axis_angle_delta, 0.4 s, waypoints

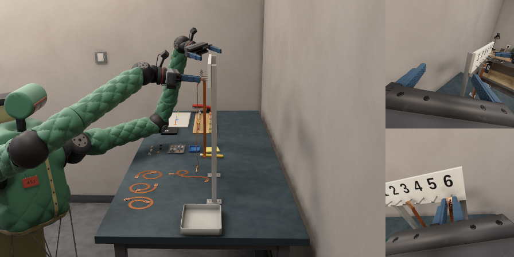R 736 361 503, 68 72 -14, 73 -69 0, 13. L 539 708 548, 97 -22 -15, -24 -95 -19, 110. Camera 1744 -918 790, -60 75 -28, 78 62 -2

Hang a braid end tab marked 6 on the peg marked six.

right position: 0.1 0.2 -0.4; rotation: 0.69 -0.72 0.00 5.7; gripper: 0.0
left position: 0.0 0.0 0.0; rotation: 0.73 -0.68 -0.07 0.1
